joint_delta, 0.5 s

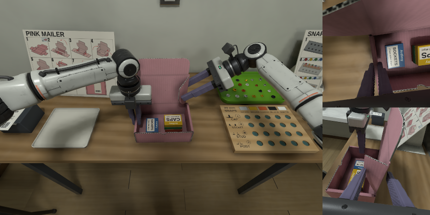R joints 61 28 -50 56 108 -81 -76, 584 -89 945, -3 82 -58, 100 2 -2, 54. L joints 76 23 -85 83 77 -87 61, 504 97 863, 0 0 -100, 2 -100 0, 9. Torso joints 383. Base. Head 0 49. Camera 147 0 1350, 66 0 -75, 0 -100 0

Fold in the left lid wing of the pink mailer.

R485596481652437486583525 L517506516512518475504534 B500500500
